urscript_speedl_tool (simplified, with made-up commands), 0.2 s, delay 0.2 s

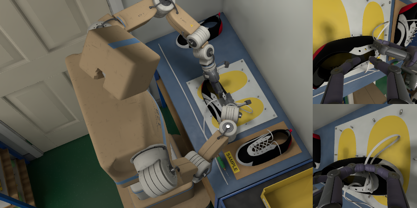R 149 1606 717, 14 81 57, 32 51 -80, 0, tips 0 -7 130, 0 6 131. L 88 1570 756, 26 87 -42, 34 -48 -81, 21, tips 0 19 146, 0 -18 146. Base. Camera 1660, -11 90 41, 99 12 0

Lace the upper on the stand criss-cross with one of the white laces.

right: speedl(in_tool([0.000, 0.000, 0.000, 0.00, 0.00, 0.00]), a=5)
right: rq_move(255)
right: set_thumb([0.000, 0.000, 0.000])
right: set_index([0.000, 0.000, 0.000])
left: speedl(in_tool([-0.002, -0.019, 0.046, -0.07, -0.05, -0.01]), a=5)
left: rq_move(213)
left: set_thumb([0.000, 0.000, 0.000])
left: set_index([0.000, 0.000, 0.000])
set_base([0.000, 0.000, 0.00])
